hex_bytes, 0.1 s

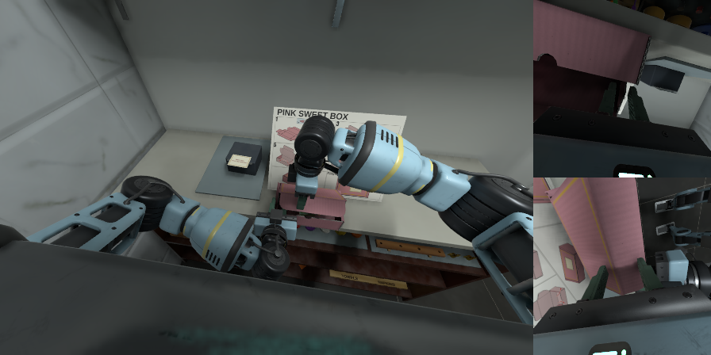R 99 441 314, 1 100 2, -16 2 -99, 52. L 39 497 331, 15 25 96, -99 2 15, 22. Base. Head 9 49. Camera 1419, 0 75 66, 100 0 0

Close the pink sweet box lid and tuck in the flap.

8008008008008008008617F880677D800800800CCE800800800800800
